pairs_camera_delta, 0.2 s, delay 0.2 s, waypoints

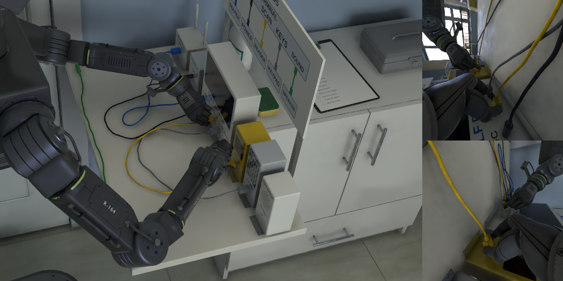R 48 62 1857, 59 36 73, -36 -68 63, 4, tips 14 27 104, 15 51 105, 6 38 53, -8 37 48, -18 35 43. L -14 -59 1966, 58 35 73, -32 -73 60, 4, tips 14 -27 104, 13 -50 105, 6 -37 53, -8 -36 47, -18 -35 43. Base. Camera 2263, 9 -69 -72

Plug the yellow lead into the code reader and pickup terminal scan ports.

R: position x=+14 y=-1 z=+3 rotation rx=-3.1 ry=+0.9 rz=-1.2 grip=-4 thumb thumb_x=+3 thumb_y=+29 thumb_z=-14 index index_x=+5 index_y=-31 index_z=-18 middle middle_x=+0 middle_y=+0 middle_z=+0 ring ring_x=+0 ring_y=+0 ring_z=+0 little little_x=+0 little_y=+0 little_z=+1 | L: position x=+10 y=-4 z=+6 rotation rx=+1.6 ry=-0.5 rz=+0.0 grip=-4 thumb thumb_x=+1 thumb_y=-29 thumb_z=-14 index index_x=+6 index_y=+32 index_z=-19 middle middle_x=+0 middle_y=+0 middle_z=+0 ring ring_x=+0 ring_y=+0 ring_z=+0 little little_x=+0 little_y=+1 little_z=+1 | base forward=+0 left=+0 turn_left=+0.0
